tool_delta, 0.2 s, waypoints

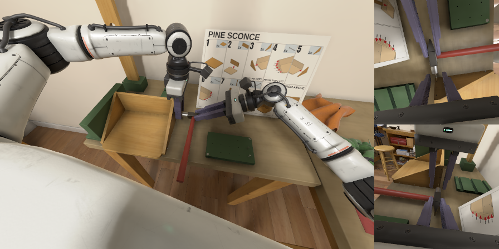R 45 380 346, -85 51 14, 16 0 99, 21. L -31 376 358, -3 100 1, -18 0 -98, 34. Base. Head 20 52. Camera 415, 0 79 62, 100 0 0

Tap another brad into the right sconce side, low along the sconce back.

R504499504501502500479 L513499502500500500500 B500500500 E499500
